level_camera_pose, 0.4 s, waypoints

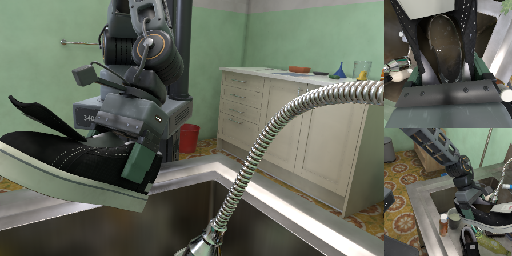R -113 177 403, -31 82 -48, -85 -1 53, 82. Camera 1096, 1 27 96, 100 -5 0
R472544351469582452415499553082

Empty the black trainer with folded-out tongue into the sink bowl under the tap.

R474541353458564435416499554072
